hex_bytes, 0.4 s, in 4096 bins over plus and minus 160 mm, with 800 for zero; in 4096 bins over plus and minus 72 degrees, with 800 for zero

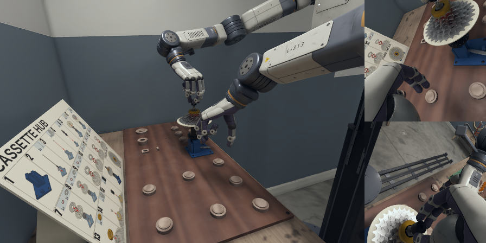R 34 163 679, 1 100 -1, 69 -1 -72, 14, tips 14 30 125, 24 60 125, 6 57 126, -10 40 66, -22 39 59. L 90 247 507, 0 100 0, 85 0 -53, 61, tips 15 -8 124, 24 -85 125, 6 -85 125, -10 -40 66, -21 -39 60. Base. Camera 1210, -2 34 94, 100 5 0

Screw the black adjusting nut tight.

8007FF7F88037ECCC5FFF80283C7F57FB7D77FB80180C7F58027F77CF8087FF7DB8008008008008008005B8800800800800800800800800800800800800800800800800800800
